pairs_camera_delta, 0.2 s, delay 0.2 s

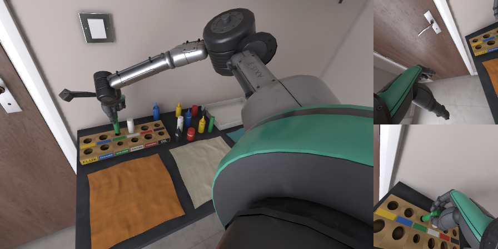R -281 -22 643, -9 74 67, -33 -66 68, 11, tips 15 33 124, 24 56 124, 6 62 126, -10 43 56, -22 42 51. L -385 150 289, -8 77 63, 77 46 -45, 96, tips 15 12 123, 21 -106 124, 4 -106 125, -13 -107 122, -28 -104 102. Base. Head -50 35. Camera 523, 8 -77 -63

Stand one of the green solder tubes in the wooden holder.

R: position x=+0 y=+3 z=+2 rotation rx=+0.5 ry=-4.6 rz=-4.0 grip=-11 thumb thumb_x=+0 thumb_y=+9 thumb_z=-3 index index_x=-1 index_y=-1 index_z=+0 middle middle_x=+0 middle_y=-8 middle_z=-4 ring ring_x=+0 ring_y=+0 ring_z=+0 little little_x=+1 little_y=-1 little_z=+0 | L: position x=+0 y=+0 z=+0
